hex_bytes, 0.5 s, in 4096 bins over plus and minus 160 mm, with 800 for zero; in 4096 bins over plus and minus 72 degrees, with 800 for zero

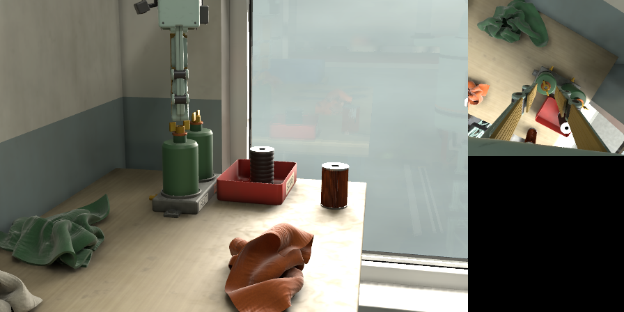R -114 215 1306, 0 100 -1, -12 1 99, 52. Base. Camera 436, 0 24 97, 100 0 0

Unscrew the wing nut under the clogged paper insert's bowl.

79E9046757F980663BB46800800800
